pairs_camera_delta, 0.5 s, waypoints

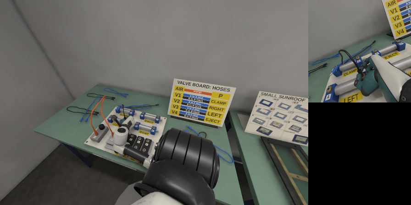R -220 122 777, -57 1 82, 73 -45 51, 0, tips 20 37 104, 18 59 108, 7 45 62, -10 43 55, -22 42 51. Base. Head -64 40. Camera 661, 1 -76 -65

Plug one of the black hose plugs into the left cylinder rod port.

position x=+2 y=+12 z=+6 rotation rx=-1.1 ry=+0.4 rz=+0.1 thumb thumb_x=+0 thumb_y=+18 thumb_z=-11 index index_x=+5 index_y=-21 index_z=-14 middle middle_x=+0 middle_y=+0 middle_z=+0 ring ring_x=+0 ring_y=+0 ring_z=+0 little little_x=+0 little_y=+0 little_z=+0 | base forward=+0 left=+0 turn_left=+0.0
